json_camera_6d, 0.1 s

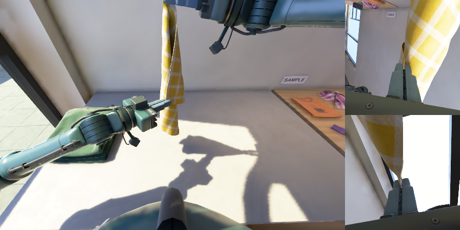R -5 -266 300, -99 -16 -1, -10 65 -75, 2. L -21 -41 430, 76 -36 54, -65 -50 57, 2. Base. Head 0 41. Camera 1339, 0 -75 -66
{"right": {"position": [-0.005, -0.266, 0.300], "rotation": [-0.125, 0.740, 0.661, -0.103, 0.653, -0.751], "gripper": 0.002}, "left": {"position": [-0.021, -0.041, 0.430], "rotation": [-0.069, 0.785, 0.616, -0.647, -0.505, 0.571], "gripper": 0.002}, "base": [0.000, 0.000, 0.000], "head": [-0.001, 0.722]}

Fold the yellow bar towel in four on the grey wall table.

{"right": {"position": [-0.004, -0.266, 0.299], "rotation": [-0.125, 0.739, 0.662, -0.116, 0.652, -0.750], "gripper": 0.003}, "left": {"position": [-0.023, -0.041, 0.430], "rotation": [-0.073, 0.787, 0.613, -0.644, -0.506, 0.574], "gripper": 0.000}, "base": [0.000, 0.000, 0.000], "head": [-0.001, 0.723]}
